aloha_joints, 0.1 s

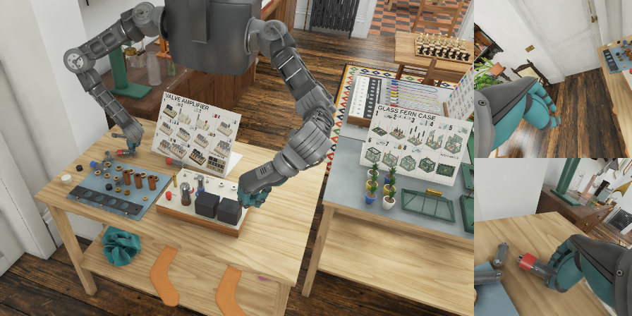R joints 46 57 -124 104 -124 69 49, 112 -391 843, 8 -17 -98, -91 -41 0, 23, tips 15 25 124, 22 63 125, 7 63 125, -10 40 59. L joints 61 42 -30 61 84 -89 -54, 652 371 1289, 2 -5 -100, -49 87 -5, 4, tips 15 -33 124, 16 -61 125, 7 -43 74, -10 -40 66. Torso joints 598. Base. Camera 1247 519 1936, -74 -24 -63, -33 94 3
[1.070, 0.731, -0.520, 1.058, 1.466, -1.549, -0.950, 0.05, 0.015, -0.033, 0.124, 0.016, -0.061, 0.125, 0.007, -0.043, 0.074, -0.010, -0.040, 0.066, 0.795, 0.988, -2.162, 1.808, -2.170, 1.208, 0.863, 0.24, 0.015, 0.025, 0.124, 0.022, 0.063, 0.125, 0.007, 0.063, 0.125, -0.010, 0.040, 0.059, 0.598, 0.000, 0.000, 0.000]

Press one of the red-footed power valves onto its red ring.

[1.070, 0.731, -0.520, 1.058, 1.466, -1.549, -0.950, 0.05, 0.015, -0.033, 0.124, 0.015, -0.060, 0.125, 0.007, -0.043, 0.074, -0.010, -0.040, 0.066, 0.796, 0.990, -2.162, 1.811, -2.170, 1.209, 0.863, 0.08, 0.020, 0.065, 0.106, 0.021, 0.043, 0.117, 0.005, 0.043, 0.116, -0.010, 0.041, 0.058, 0.598, 0.000, 0.000, 0.000]
